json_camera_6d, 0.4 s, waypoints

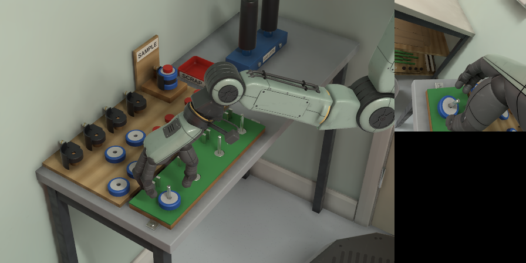R -61 114 1413, 0 77 64, -97 17 -20, 57, tips 19 18 148, 31 94 150, 9 94 150, -13 48 79. Base. Camera 1071, 0 -77 -64
{"arm": {"position": [-0.061, 0.114, 1.413], "rotation": [0.261, 0.621, -0.739, -0.965, 0.166, -0.202], "gripper": 0.057, "thumb": [0.019, 0.018, 0.148], "index": [0.031, 0.094, 0.150], "middle": [0.009, 0.094, 0.150], "ring": [-0.013, 0.048, 0.079]}, "base": [0.000, 0.000, 0.000]}

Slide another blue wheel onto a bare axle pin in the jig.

{"arm": {"position": [-0.096, 0.066, 1.425], "rotation": [0.238, 0.628, -0.741, -0.971, 0.155, -0.180], "gripper": 0.057, "thumb": [0.019, 0.018, 0.148], "index": [0.031, 0.093, 0.150], "middle": [0.008, 0.094, 0.150], "ring": [-0.013, 0.048, 0.079]}, "base": [0.000, 0.000, 0.001]}
